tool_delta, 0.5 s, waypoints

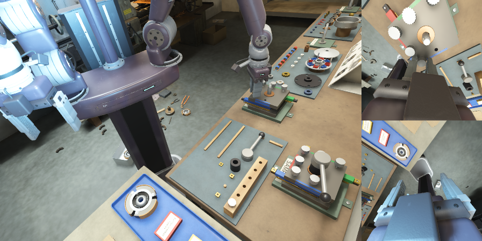R -350 283 339, 0 100 0, -99 0 -12, 94. L 220 511 682, 0 100 1, 7 1 -100, 26. Base. Camera 613, -11 67 74, 99 16 0

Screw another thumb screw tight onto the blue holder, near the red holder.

R500500500500500500500 L500500501500499477474 B500500500
